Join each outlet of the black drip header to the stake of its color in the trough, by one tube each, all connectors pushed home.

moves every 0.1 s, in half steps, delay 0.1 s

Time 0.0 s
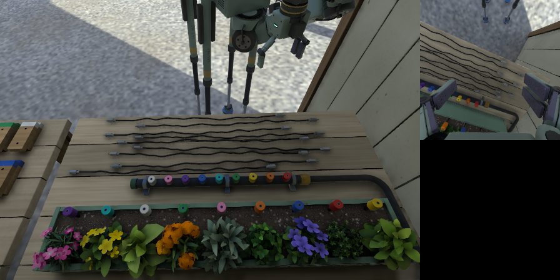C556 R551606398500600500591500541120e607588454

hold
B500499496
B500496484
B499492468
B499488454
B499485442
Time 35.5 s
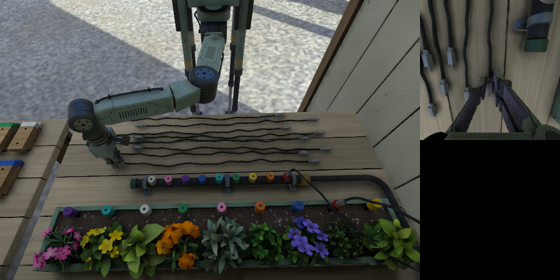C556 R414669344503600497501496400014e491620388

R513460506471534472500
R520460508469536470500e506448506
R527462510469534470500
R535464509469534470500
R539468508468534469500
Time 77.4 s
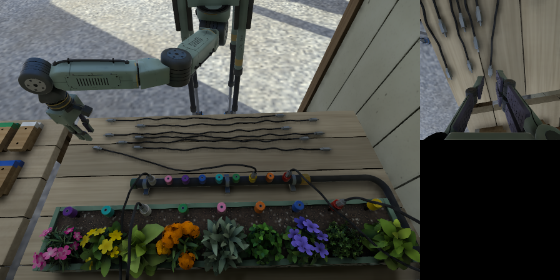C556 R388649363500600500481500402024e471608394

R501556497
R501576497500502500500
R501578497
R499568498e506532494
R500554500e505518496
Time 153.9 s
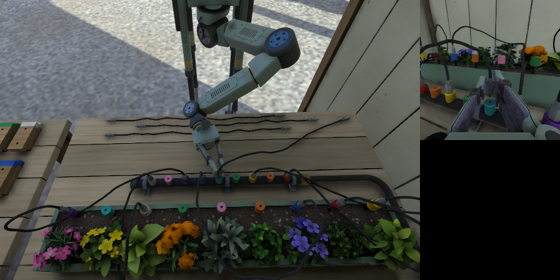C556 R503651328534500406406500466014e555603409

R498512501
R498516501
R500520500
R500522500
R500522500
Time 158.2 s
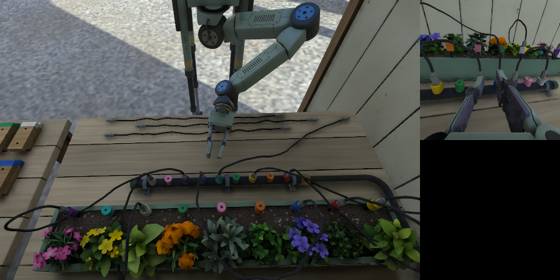C556 R500652344477516404403492522024e581601444

R511494539504542499500
R514494535501540497500
R520494533499536496500
R525494531498534494500
R527496529497532492500
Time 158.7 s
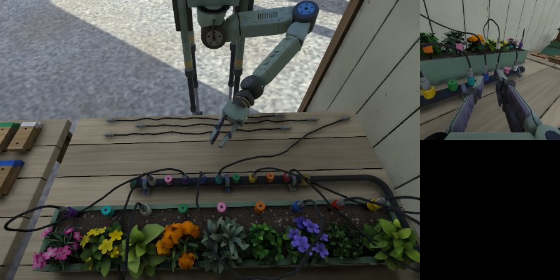C556 R504650354445518419417494555024e590611471

R533496529497530491500
R537494530497530491500
R544492531496532487500e493582534
R556492534494534483500e491564524
R571492535495536479500
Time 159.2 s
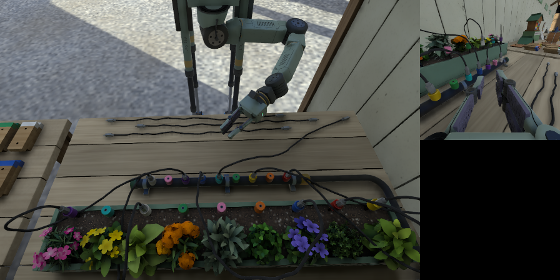C556 R514648363426523437436504577024e590634486

R587488538493536473500
R604486539493536467500
R618484538493536460500
R626484535494532458500e508438485
R634484533497528454500
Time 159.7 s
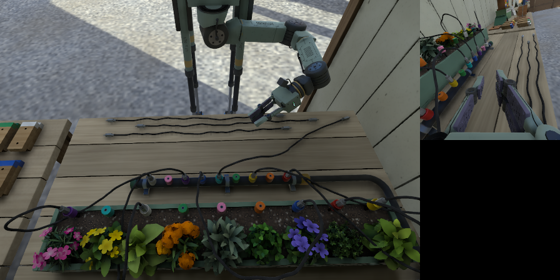C556 R541645373419543460467524591024e590635488

R634486528501522453500
R635488526505516452500
R634490522507510451500e496422482
R634492522509504451500e493422485
R634494522513498451500e489426487
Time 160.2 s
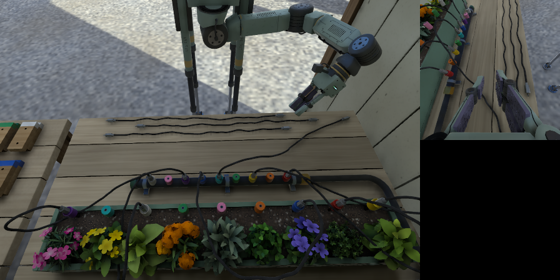C556 R578642382440575473494529596024e591617483

R635498520516494452500e489432479
R635502520519488451500
R629506520523480454500
R622510522524472458500
R604514522524470464500
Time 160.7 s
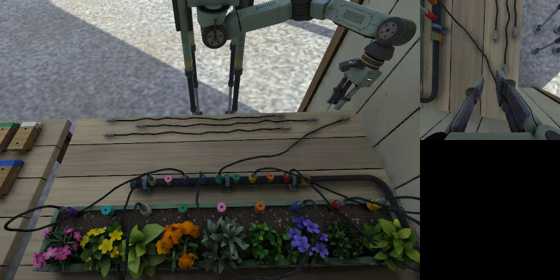C556 R613643388477596485492514599024e588601478

R589518520521468470500
R566518515518468477500
R549518513514474485500
R536518513509480490500
R525514511504488494500
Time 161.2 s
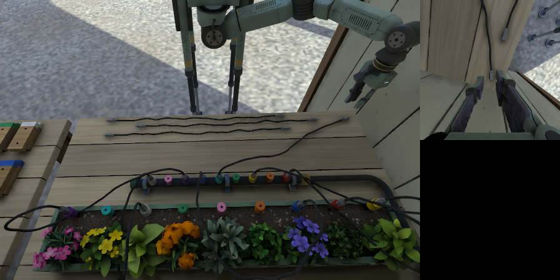C556 R632648394498600499468501595024e586597472

R513508506
R505504503
R502502499
hold
hold
hold
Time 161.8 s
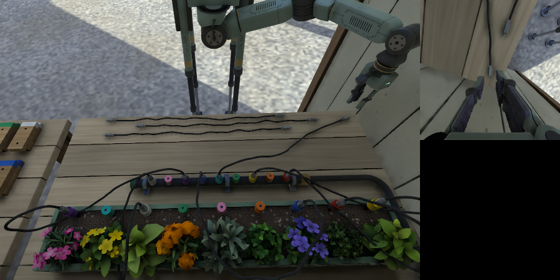C556 R635650395500600500464500593024e587597471

R500526500500502500500
R498556501500504500500
R498576501500506500500
R500576500500506500500
R500568500
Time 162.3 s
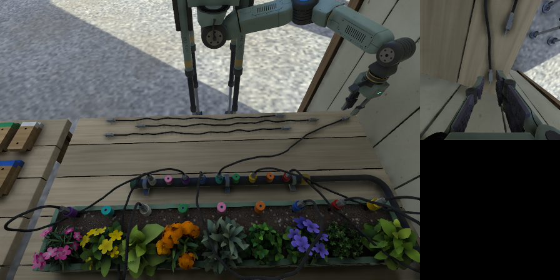C556 R635662395500600500467500595024e588602473

R500554500
R498538501
R500526500
R500516500
R500508500
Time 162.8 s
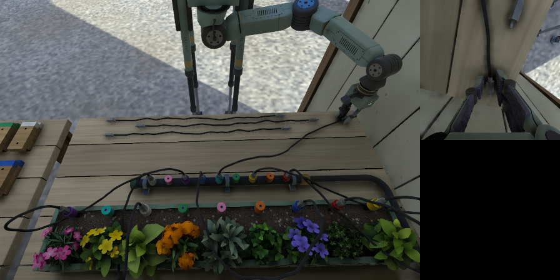C556 R635673395500600500468500595024e589608474

hold
hold
R500500500500500500476
hold
hold
hold
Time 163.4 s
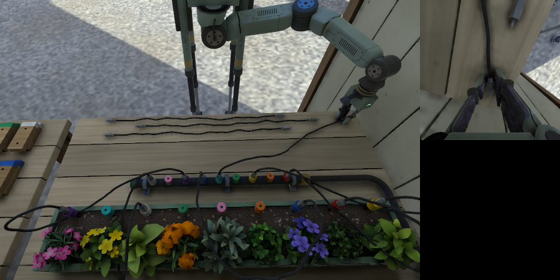C556 R635674395500600500468500595016e590608474

hold
hold
hold
hold
R499496498
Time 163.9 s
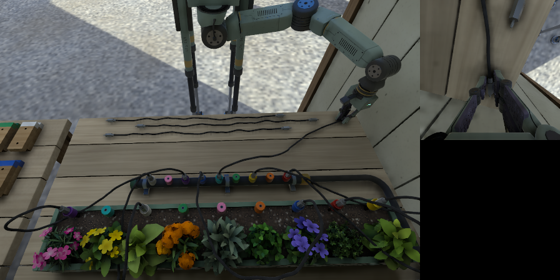C556 R635674395500600500468500595014e590608474

R495480497
R489460498496502501500
R472438493489510506500
R452424489482516510500
R436416486474522515500
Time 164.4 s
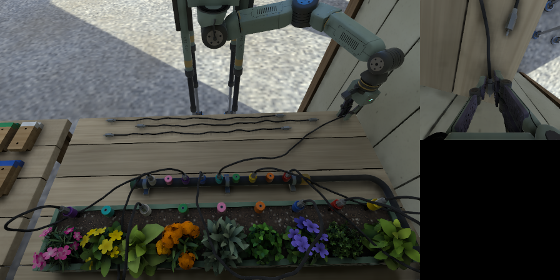C556 R631666394499600496471503596014e589605476

R425416483465526522500
R420424481463524527500e499508547
R414428476464522531500
R403428469469518532500
R392428463473514532500
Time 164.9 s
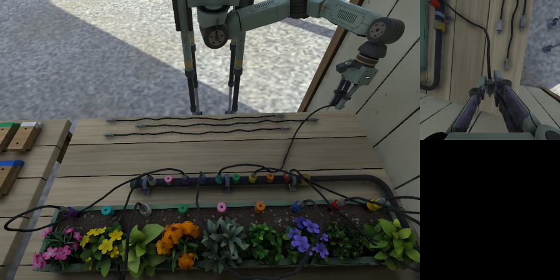C556 R612645390477593470488528595014e588604488

R388430458477510531500
R385432454479508530500e503514497
R382438456482506529500e504512488
R383442455484504529500e505514484
R382446451485502530500e506518479
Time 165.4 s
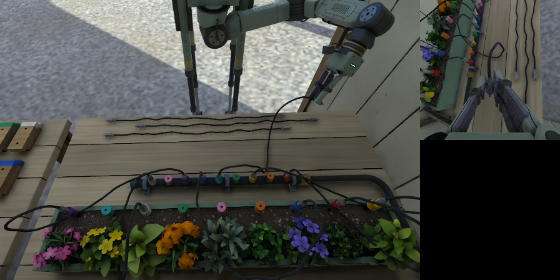C556 R581626378451575456487544589014e589608489

R380448450486500532500e506522475
R377452449488500532500e505518471
R379456448489500531500e504514463
R378460446491498530500e503512459
R376462445493496530500
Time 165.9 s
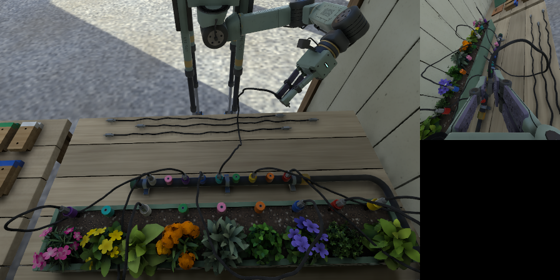C556 R549612365433554449475549584014e590611481

R373466444493496530500
R378470444495494529500
R377474442498494530500e493496437
R374478441498494530500e488484432
R376484441499492528500e484484429
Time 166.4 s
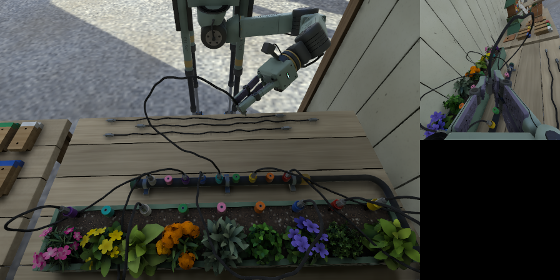C556 R516603350424532444459543581014e589612466

R376488439501488529500e479480425
R378494438503488528500e469466420
R377502436503488527500e458454415
R379508435504488524500
R378514434506486525500
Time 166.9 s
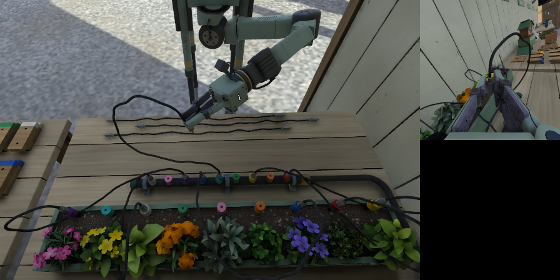C556 R483600334423514438443530577014e582604445

R385524434508484525500
R388532432508482523500
R390544430509478520500
R400552430510478518500e395482409
R409560432509476514500e406524409
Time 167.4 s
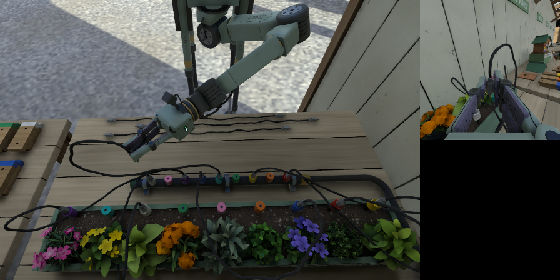C556 R454606318429503430431512571014e560590420

R425570435508476510500
R442568446504476505500
R456560456501480504500
R471548465501486502500
R480538473500490500500
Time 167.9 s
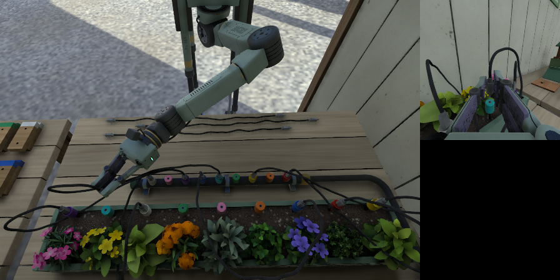C556 R433622302444500417417500556014e538597400

R490522484
R495512491
hold
hold
hold
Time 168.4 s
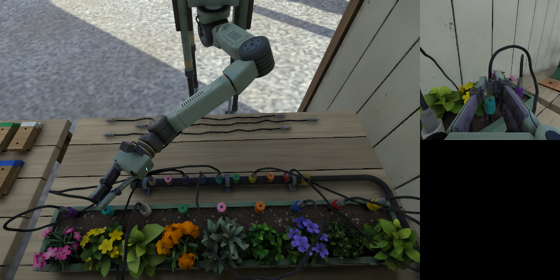C556 R430629296449500414414500551014e533601397

hold
hold
hold
R497504497
R496508495
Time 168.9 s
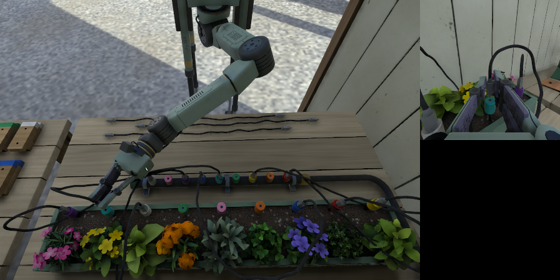C556 R430629296449500414414500551014e533601397

R497516497
R498518501
R498520501
R500522500
R500524500
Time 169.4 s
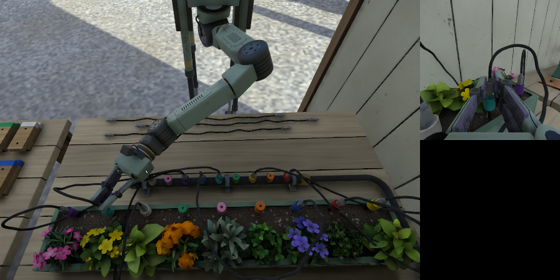C556 R429632296449500414414500551014e532604396

R500530500
R500536500
R500542500
R500550500
R500552500
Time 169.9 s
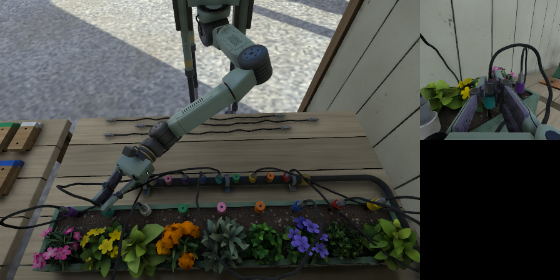C556 R429634296449498414414501551014e533608395

R499550498
R499548498
R499536498
R499522498
R500508500
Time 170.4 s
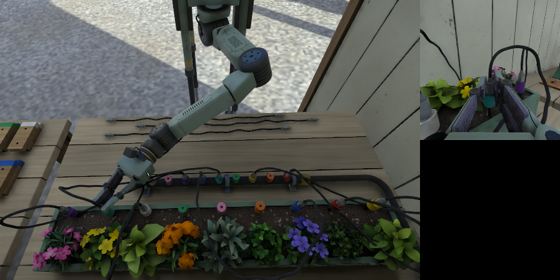C556 R429635296449496414414500551014e533610394

R500496500
R500494500
hold
hold
hold
R500498500
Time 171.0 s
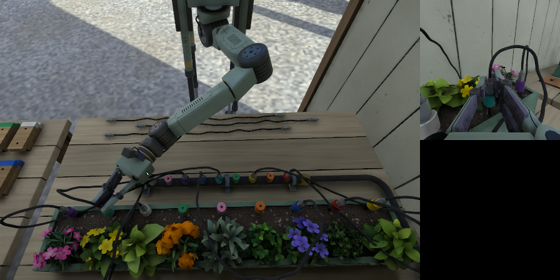C556 R429635296449501414414500551014e532606395

hold
hold
hold
R500498500500500500510
hold
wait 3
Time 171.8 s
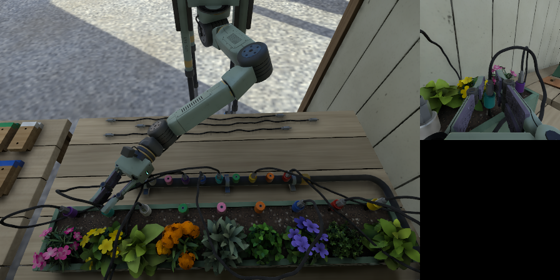C556 R429634296449501414414500551021e532606395

hold
R504496505500502500500
R510482518501506502500
R518462530505512503500
R528438539509522501500
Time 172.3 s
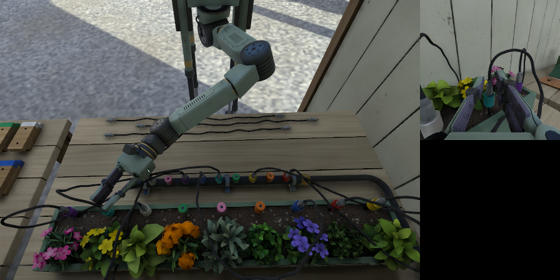C556 R430633297448501415415499552024e534605396

R532414546513532500500
R536398551514536497500
R540386556513536496500
R547382558511534494500
R553386558508534491500
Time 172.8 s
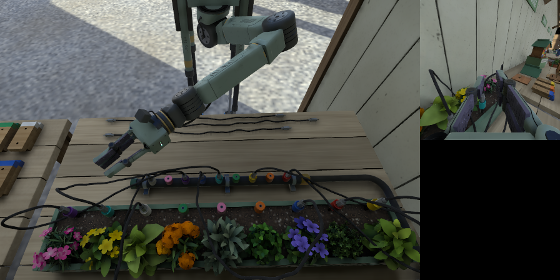C556 R440606312425511434434493574024e550590411

R560394560506532487500
R569400565505532484500e537478553
R578414569504530482500e539504540
R591434570505528477500e543530526
R603452573504528473500e542544518
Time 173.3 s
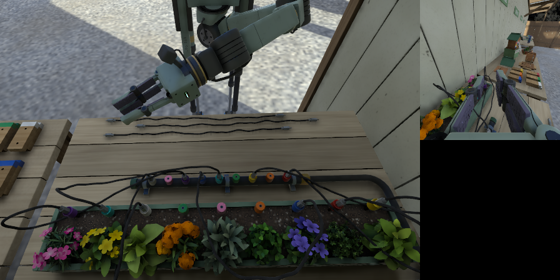C556 R458581329413526458456496590024e561583426

R611474572503526472500e535532522
R618496574502522470500e535526528
R617516572502520470500e534524533
R619534570502518468500e531512542
R617548566503516465500e528500552
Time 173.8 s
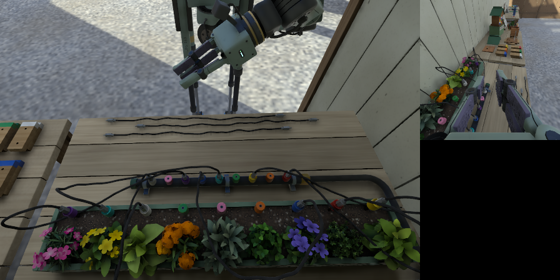C556 R488578349417550476474504597024e572591434

R615558565503514465500
R608566558504514467500
R612578555505512465500
R607582553505510465500e523506556
R606586551505508465500e519502557
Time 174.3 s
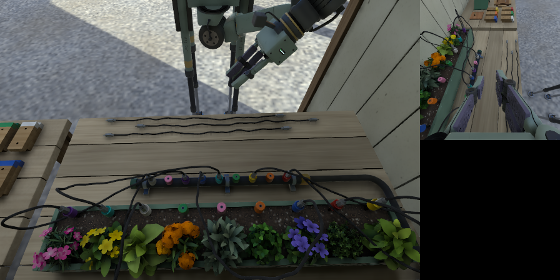C556 R518595365434574486487508599024e580593449

R602588546505508465500
R601596544506506462500
R598598541505504460500
R595598537505504460500
R592598534507504459500e506502542
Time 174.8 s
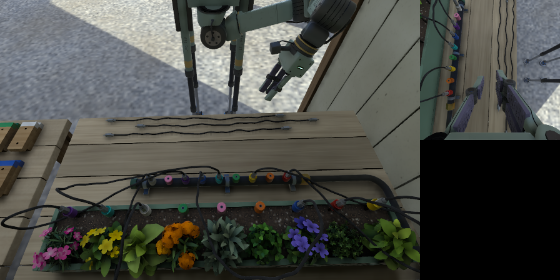C556 R545620378462592492495507600024e585596464

R586596528507502459500
R575588523508500461500
R563574517507498464500
R548558511505498471500
R536542507503500484500
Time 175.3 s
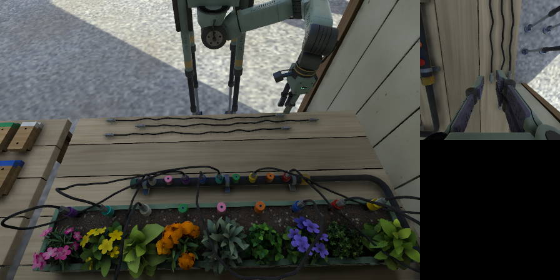C556 R566644384495600499497501600024e586597472

R525530504502500493500
R516520503
R506510500
R502502499
hold
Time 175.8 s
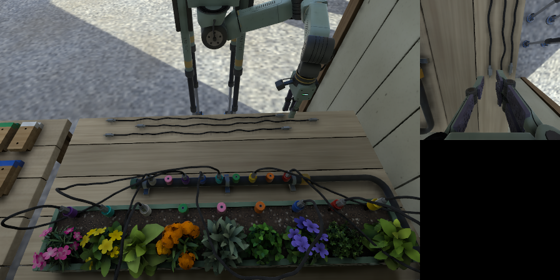C556 R571650385500600500497500600024e587598473

hold
hold
R498528501
R497556499
R497574499500502500500
R497576499
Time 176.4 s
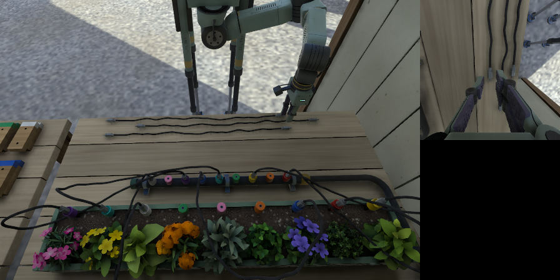C556 R570657385500600500497500600024e588601473

R498568501
R500552500
R500538500
R500526500
R500514500
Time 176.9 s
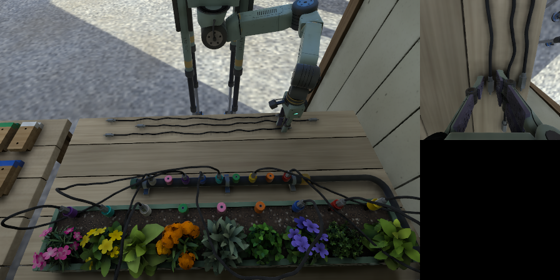C556 R570672385500600500498500600024e589608473

R500508500
R500504500
hold
hold
R500500500500500500476
hold
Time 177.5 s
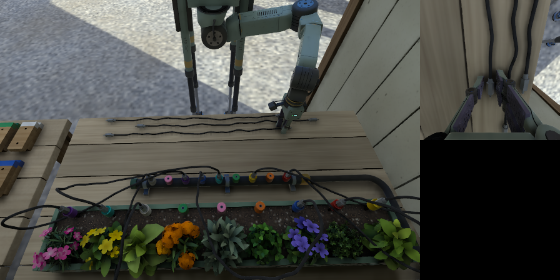C556 R570674385500600500498500600024e590609473

hold
hold
hold
hold
hold
